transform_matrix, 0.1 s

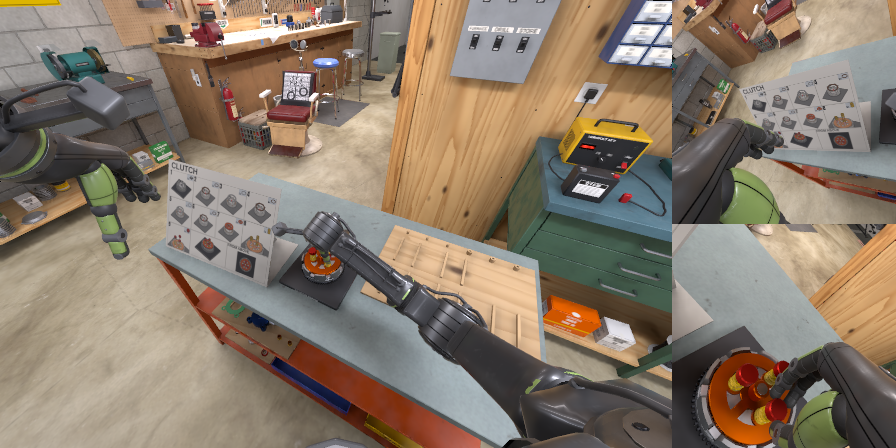R 563 -98 112, -1 0 -100, 93 -37 -1, 18, tips 10 31 124, 25 64 126, 5 64 125, -10 41 57, -22 41 51. L 424 194 426, 0 -1 -100, -100 0 0, 96, tips 15 12 123, 21 -106 124, 4 -106 125, -13 -107 122, -28 -104 102. Base. Camera 105 -16 657, 72 -17 -67, -22 -97 0
right matrix: 0.375 0.927 -0.005 0.563 0.927 -0.375 0.001 -0.098 -0.001 -0.005 -1.000 0.112; gripper: 0.018; thumb: 0.010 0.031 0.124; index: 0.025 0.064 0.126; middle: 0.005 0.064 0.125; ring: -0.010 0.041 0.057; little: -0.022 0.041 0.051
left matrix: 0.000 -1.000 -0.004 0.424 -1.000 0.000 -0.006 0.194 0.006 0.004 -1.000 0.426; gripper: 0.096; thumb: 0.015 0.012 0.123; index: 0.021 -0.106 0.124; middle: 0.004 -0.106 0.125; ring: -0.013 -0.107 0.122; little: -0.028 -0.104 0.102
base: 0.000 0.000 0.000

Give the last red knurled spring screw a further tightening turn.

right matrix: 0.036 0.999 -0.001 0.563 0.999 -0.036 0.007 -0.098 0.007 -0.001 -1.000 0.112; gripper: 0.022; thumb: 0.010 0.029 0.124; index: 0.025 0.066 0.126; middle: 0.005 0.067 0.126; little: -0.021 0.041 0.052
left matrix: 0.000 -1.000 -0.004 0.424 -1.000 0.000 -0.005 0.194 0.005 0.004 -1.000 0.426
